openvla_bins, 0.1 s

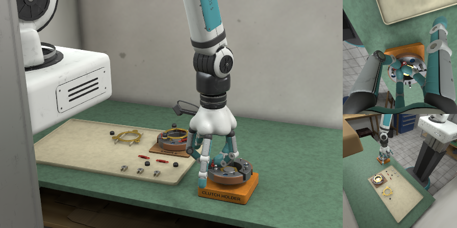R 97 118 1336, 2 93 36, 100 -2 0, 6, tips 0 -10 132, 100 -33 140, 7 9 133, -7 9 133, -93 -31 143. Base. Camera 667, -2 -93 -37

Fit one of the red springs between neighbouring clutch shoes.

128 129 129 128 128 128 0 128 128 128 128 128 128 128 128 128 128 128 128 128 128 128 128 128 128
